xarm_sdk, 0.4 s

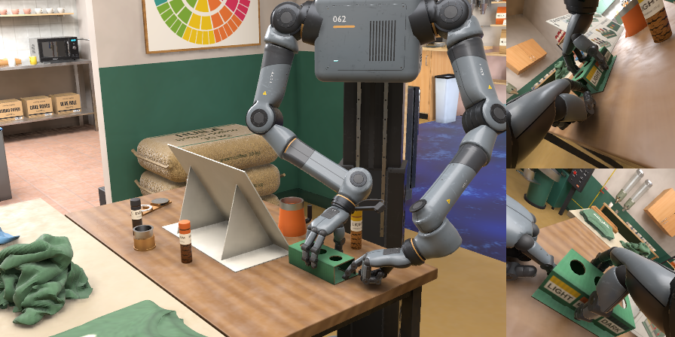R 393 -54 834, 13 -12 -98, 82 -55 17, 74, tips 15 -2 123, 27 88 124, 6 88 125, -12 36 81. L 435 70 791, 2 -31 -95, -4 95 -31, 0, tips 35 -77 95, 30 -110 121, 6 -40 65, -13 -37 59. Base. Camera 1749 239 1459, -91 -32 -26, -32 95 -3
right.set_servo_cartesian([393.3, -54.0, 833.6, 169.9, 1.5, 55.8])
right.set_gripper_position(653)
right.move_thumb(15.4, -2.4, 123.0)
right.move_index(27.3, 88.0, 124.3)
right.move_middle(5.6, 87.8, 125.1)
right.move_ring(-12.4, 36.3, 81.1)
left.set_servo_cartesian([435.0, 70.0, 791.1, -162.1, 0.2, -177.5])
left.set_gripper_position(0)
left.move_thumb(35.0, -77.1, 94.7)
left.move_index(29.5, -110.1, 120.5)
left.move_middle(5.6, -40.0, 64.9)
left.move_ring(-13.0, -37.4, 59.3)
base.move(0.0, 0.0, 0.0)

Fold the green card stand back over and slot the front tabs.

right.set_servo_cartesian([396.7, -54.9, 832.0, 169.9, 0.9, 55.8])
right.set_gripper_position(513)
right.move_thumb(16.5, 7.4, 123.9)
right.move_index(27.3, 83.7, 124.3)
right.move_middle(5.6, 83.6, 124.3)
right.move_ring(-12.3, 38.8, 87.7)
left.set_servo_cartesian([434.4, 75.3, 779.5, -164.8, 0.2, -177.6])
left.move_thumb(35.1, -77.4, 94.3)
left.move_index(27.5, -88.1, 125.5)
left.move_middle(5.6, -39.9, 65.6)
left.move_ring(-12.8, -37.4, 59.2)
